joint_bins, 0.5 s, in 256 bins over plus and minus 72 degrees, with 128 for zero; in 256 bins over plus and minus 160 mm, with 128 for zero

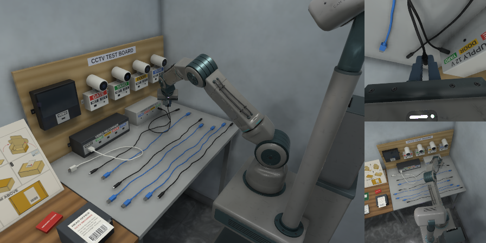R joints -12 47 -37 83 10 33 36, 709 -202 88, 31 -41 -86, 80 60 0, 10. Torso joints 421. Base. Camera -84 785 717, 49 -71 -51, -81 -59 3

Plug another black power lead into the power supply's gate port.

138 119 151 139 125 112 95 0 128 128 128 128
